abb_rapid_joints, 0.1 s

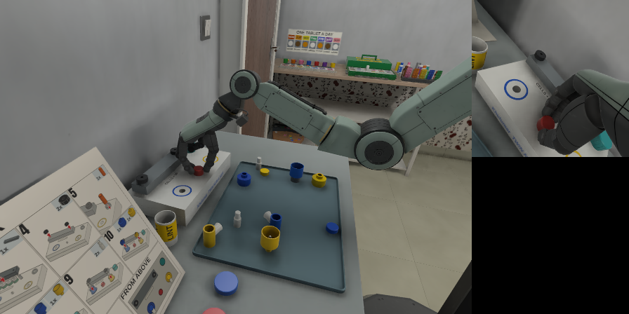R joints 13 32 81 14 -78 -21, 761 -87 878, 0 0 -100, 99 16 0, 21, tips 19 34 149, 30 75 150, 8 75 149, -14 52 67. Torso joints 620. Base. Camera 581 572 1291, 10 -87 -49, -99 -13 4
MoveAbsJ [12.7,32.2,80.7,13.6,-78.4,-20.7], vmax, fine, tool0;
g_MoveTo 21.5;
Set_thumb [19.4,34.4,148.6];
Set_index [30.3,75.0,149.5];
Set_middle [7.8,74.9,149.3];
Set_ring [-13.6,51.9,67.3];
Set_torso [619.6];
Set_base [0.0,0.0,0.0];

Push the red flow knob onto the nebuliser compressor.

MoveAbsJ [12.7,32.1,79.9,13.6,-77.6,-20.9], vmax, fine, tool0;
g_MoveTo 4.6;
Set_thumb [24.4,77.4,129.6];
Set_index [27.3,52.0,140.5];
Set_middle [6.8,55.9,140.3];
Set_ring [-13.6,51.1,69.0];
